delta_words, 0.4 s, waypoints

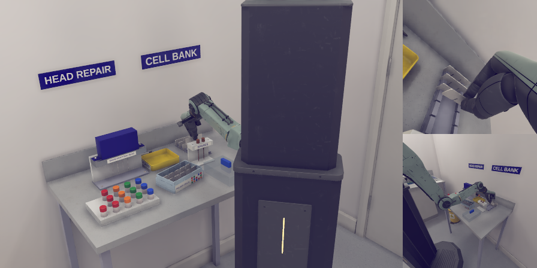R -61 747 1704, 16 95 25, -45 -16 88, 0, tips 19 45 149, 23 60 150, 8 54 76, -14 51 67. Base. Camera 821, -1 40 92, 100 4 0

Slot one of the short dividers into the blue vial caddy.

R left 47 up 28 near 32 tipnear 1 ccw 16t501514496i501492497m500499500r500500500 B500500500
